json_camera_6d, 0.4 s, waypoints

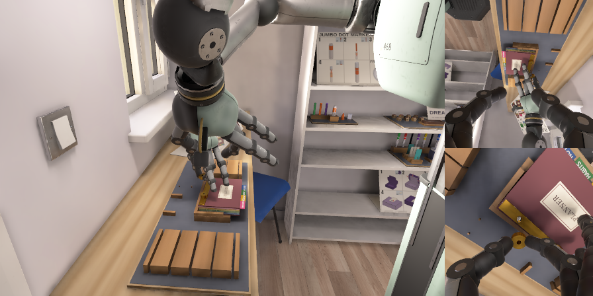R -58 73 769, 0 93 38, 65 28 -71, 13, tips 0 -16 144, 23 78 145, 0 15 146, -23 81 144. L -18 5 467, 6 54 84, -100 -4 9, 30, tips 0 25 145, 23 -103 129, 0 -23 146, -23 -102 129. Base. Camera 455, 0 -92 -38
{"right": {"position": [-0.058, 0.073, 0.769], "rotation": [0.762, -0.246, 0.599, 0.647, 0.285, -0.707], "gripper": 0.013, "thumb": [0.000, -0.016, 0.144], "index": [0.023, 0.078, 0.145], "middle": [0.000, 0.015, 0.146], "ring": [-0.023, 0.081, 0.144]}, "left": {"position": [-0.018, 0.005, 0.467], "rotation": [-0.078, 0.842, -0.535, -0.995, -0.035, 0.089], "gripper": 0.030, "thumb": [0.000, 0.025, 0.145], "index": [0.023, -0.103, 0.129], "middle": [0.000, -0.023, 0.146], "ring": [-0.023, -0.102, 0.129]}, "base": [0.000, 0.000, 0.000]}

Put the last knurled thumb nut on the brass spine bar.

{"right": {"position": [-0.056, 0.073, 0.770], "rotation": [0.763, -0.246, 0.598, 0.646, 0.286, -0.707], "gripper": 0.000, "thumb": [0.000, 0.001, 0.137], "index": [0.023, 0.077, 0.146], "middle": [0.000, -0.011, 0.133], "ring": [-0.023, 0.080, 0.145]}, "left": {"position": [-0.018, 0.004, 0.467], "rotation": [-0.078, 0.840, -0.537, -0.995, -0.034, 0.091], "gripper": 0.030, "thumb": [0.000, 0.025, 0.145], "index": [0.023, -0.103, 0.129], "middle": [0.000, -0.023, 0.146], "ring": [-0.023, -0.102, 0.129]}, "base": [0.000, 0.000, 0.000]}
